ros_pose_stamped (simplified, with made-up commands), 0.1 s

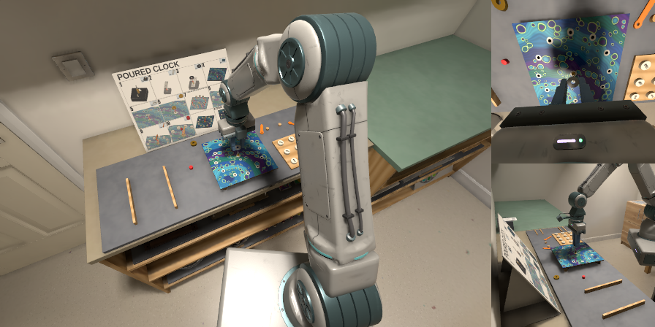R 514 221 102, -1 0 -100, 48 -88 0, 23. Base. Camera -3 155 697, 59 4 -80, 7 -100 0
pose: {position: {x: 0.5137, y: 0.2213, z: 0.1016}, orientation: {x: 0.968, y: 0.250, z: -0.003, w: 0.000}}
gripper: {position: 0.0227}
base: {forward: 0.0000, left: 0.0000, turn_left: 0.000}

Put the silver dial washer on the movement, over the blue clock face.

pose: {position: {x: 0.5139, y: 0.2218, z: 0.1017}, orientation: {x: 0.968, y: 0.250, z: -0.003, w: 0.001}}
gripper: {position: 0.0147}
